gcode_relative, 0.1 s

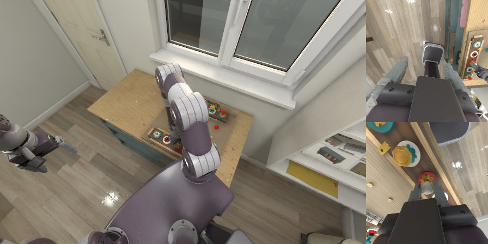R 284 -269 87, 0 0 -100, 8 100 0, 34. L 415 177 412, 0 0 -100, 0 -100 0, 94. Base. Head -43 57. Camera -7 -48 905, 40 -37 -84, -68 -73 0

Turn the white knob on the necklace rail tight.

T1 G91 G1 X0.0 Y0.0 Z0.0 A0.0 B0.0 C0.0 S28.1
